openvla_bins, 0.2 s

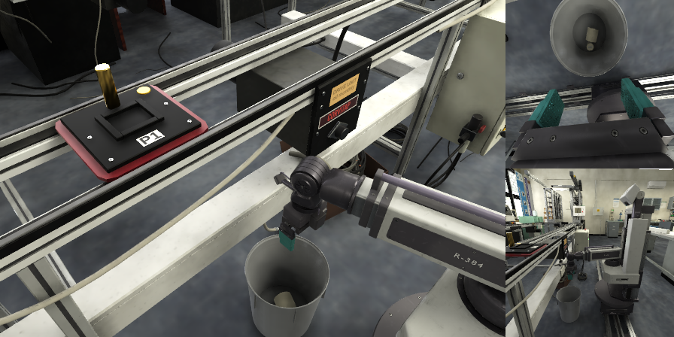R 118 150 905, 0 73 68, 74 -46 50, 94. Camera 1206, 0 -73 -69

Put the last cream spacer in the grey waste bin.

128 129 129 128 128 128 254
